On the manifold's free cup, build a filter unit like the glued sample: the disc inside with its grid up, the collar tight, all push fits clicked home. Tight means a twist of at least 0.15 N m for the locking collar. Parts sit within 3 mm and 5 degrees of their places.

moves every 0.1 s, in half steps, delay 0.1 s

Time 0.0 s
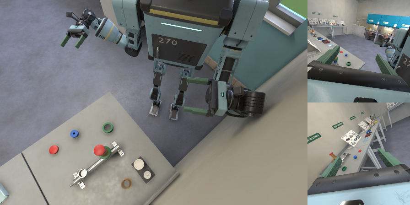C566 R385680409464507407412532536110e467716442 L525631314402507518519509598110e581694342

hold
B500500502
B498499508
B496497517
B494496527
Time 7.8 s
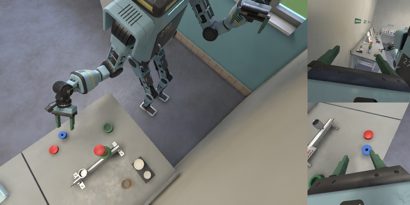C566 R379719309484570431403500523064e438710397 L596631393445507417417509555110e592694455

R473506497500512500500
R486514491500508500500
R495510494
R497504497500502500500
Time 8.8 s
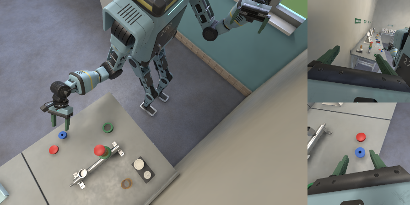C566 R375721308479571432404500529064e438710395 L596631393445507417417509555110e592694455

R491538476
R491540473497502500500
R491536476
R492530480
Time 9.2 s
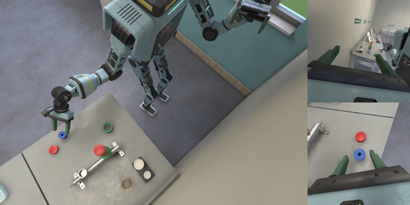C566 R374729302479570432405500530064e438711391 L596631393445507417417509555110e592694455

R495522486
R496514490e503502486
R499506496
hold
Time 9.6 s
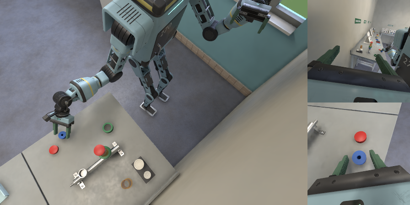C566 R373733300479570432405500530064e438711389 L596631393445507417417509555110e592694455

hold
hold
R500500500501500499475
hold
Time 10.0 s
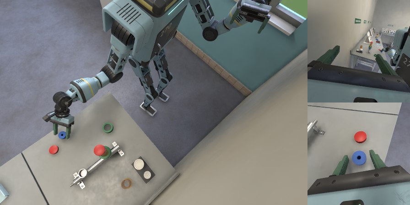C566 R373734300479570432405500530057e439711389 L596631393445507417417509555110e592694455

hold
hold
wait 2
R503480497500498500500
R507458490500496500500
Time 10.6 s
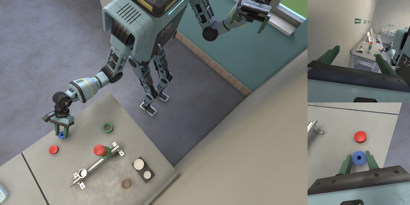C566 R373733300479570432405501530041e438711389 L596631393445507417417509555110e592694455

R524444470499488501500
R542442448499482501500e481490471
R555446430500478500500e482490457
R564456422500474500500e482488448
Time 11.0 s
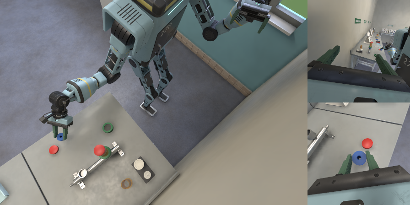C566 R379722292485570430402500521041e434709383 L596630393445507417417509555110e592694455

R566462421500472500500e484484447
R567462419500474500500e484482444
R564466422500474500500e487480444
R560472429500476500500e488480446
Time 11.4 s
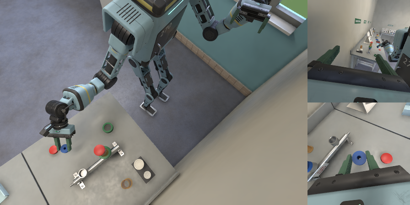C566 R393713274499570429400500501041e431705371 L596631393445507417417509555110e592695455

R549476444500480500500e490482457
R534484460500486500500e493486469
R519490477500492500500e497490481
R510492488500496500500e499494490
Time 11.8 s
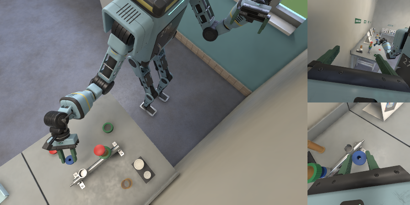C566 R402709263509570429401500488041e429702364 L596631393445507417417509555110e592694455

R504498496500498500500
R501500499
hold
hold
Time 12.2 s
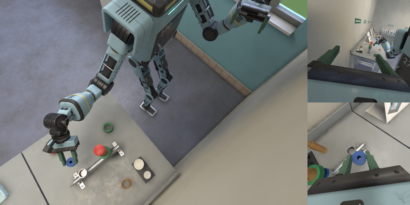C566 R403709262510570430401500487041e429701363 L596631393445507417417509555110e592694455

hold
R512500486500500500490
R525500471500500500490
R536502462500500500490
R538504459
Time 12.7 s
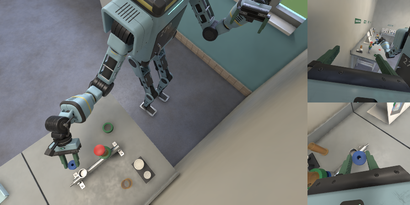C566 R408709257510570430401500486041e430701360 L596631393445507417417509555110e592694455

R534508463e519500474
R525514471
R515520484
R507518493
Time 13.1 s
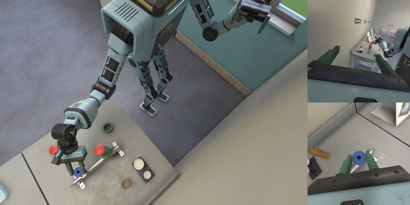C566 R413712251510570430401500486041e433701356 L596631393445507417417509555110e593694455

R501518499
R499518501
R499520501
R500522500
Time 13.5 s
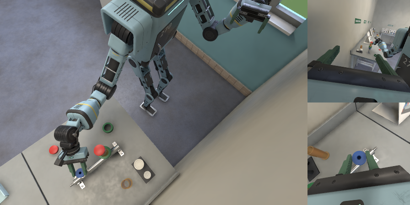C566 R414715250510570429401500486041e434702357 L596631393445507417417509555110e593694455

R499524501
R499518501
hold
R499506501
